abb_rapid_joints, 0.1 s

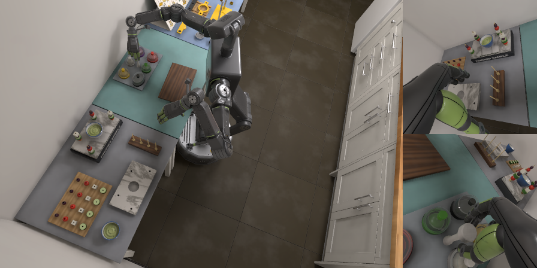R joints 81 37 -87 57 123 -79 -85, 554 -208 124, 0 0 -100, -16 99 1, 38, tips 15 20 124, 24 73 125, 6 73 125, -10 41 66, -22 39 59. L joints 110 93 -58 133 -84 105 -131, 293 368 386, 0 -1 -100, -98 -19 0, 96, tips 15 12 123, 21 -106 124, 4 -106 125, -13 -107 122, -28 -104 102. Torso joints 432. Base. Camera 278 1006 1593, -11 -41 -91, -99 -2 12
T_ROB_R: MoveAbsJ [81.3,36.6,-87.3,56.8,122.9,-78.6,-84.6], vmax, fine, tool0;
T_ROB_R: g_MoveTo 37.8;
T_ROB_R: Set_thumb [14.9,20.5,124.5];
T_ROB_R: Set_index [23.9,73.4,125.3];
T_ROB_R: Set_middle [6.4,73.1,125.5];
T_ROB_R: Set_ring [-10.0,40.6,65.8];
T_ROB_R: Set_little [-21.6,38.8,59.3];
T_ROB_L: MoveAbsJ [110.0,93.4,-58.1,133.0,-83.6,104.6,-130.8], vmax, fine, tool0;
T_ROB_L: g_MoveTo 96.0;
T_ROB_L: Set_thumb [15.0,12.0,123.1];
T_ROB_L: Set_index [21.1,-105.7,124.2];
T_ROB_L: Set_middle [4.0,-106.2,125.3];
T_ROB_L: Set_ring [-12.6,-106.9,121.5];
T_ROB_L: Set_little [-28.2,-104.4,102.2];
Set_torso [432.0];
Set_base [0.0,0.0,0.0];

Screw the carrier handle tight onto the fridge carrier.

T_ROB_R: MoveAbsJ [81.5,34.2,-87.1,52.8,122.7,-83.1,-89.9], vmax, fine, tool0;
T_ROB_R: g_MoveTo 37.4;
T_ROB_R: Set_thumb [14.7,19.8,124.5];
T_ROB_R: Set_index [23.9,73.5,125.3];
T_ROB_R: Set_middle [6.4,72.9,125.3];
T_ROB_R: Set_ring [-10.0,40.7,65.7];
T_ROB_R: Set_little [-21.1,39.2,59.4];
T_ROB_L: MoveAbsJ [110.0,93.4,-58.0,133.1,-83.5,104.7,-130.8], vmax, fine, tool0;
